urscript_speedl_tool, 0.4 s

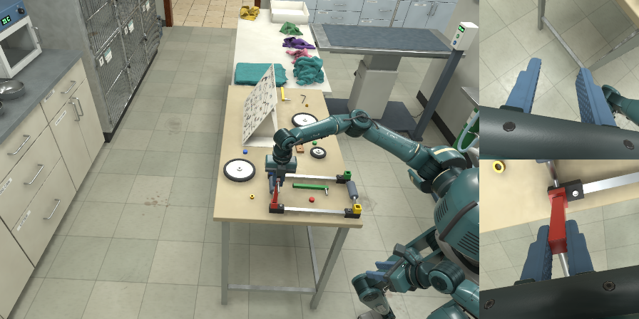R 179 897 899, 0 100 0, 100 0 -4, 15. L 431 868 520, -43 74 52, 77 0 64, 38. Base. Camera 1882, 2 66 75, 100 -4 0

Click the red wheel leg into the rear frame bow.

speedl(in_tool([0.000, 0.000, 0.025, 0.00, 0.00, 0.00]), a=5) # right
rq_move(254) # right
speedl(in_tool([0.000, 0.000, 0.000, 0.00, 0.00, 0.00]), a=5) # left
rq_move(167) # left
set_base([0.000, 0.000, 0.000])
